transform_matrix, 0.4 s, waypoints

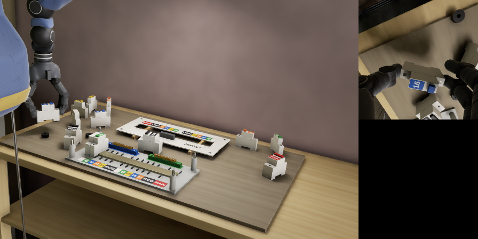R 604 149 101, 0 0 -100, 86 -50 0, 71, tips 0 -39 178, 15 56 178, -15 53 179. Base. Camera -532 -772 598, 89 32 -33, 37 -93 8
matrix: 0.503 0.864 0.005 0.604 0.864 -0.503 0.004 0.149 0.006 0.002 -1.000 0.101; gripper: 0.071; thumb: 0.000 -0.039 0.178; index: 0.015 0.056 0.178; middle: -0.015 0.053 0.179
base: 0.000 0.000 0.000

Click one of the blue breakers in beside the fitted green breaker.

matrix: 0.904 0.428 0.005 0.591 0.428 -0.904 -0.002 0.075 0.003 0.004 -1.000 0.152; gripper: 0.056; thumb: 0.000 -0.020 0.174; middle: -0.015 0.025 0.176
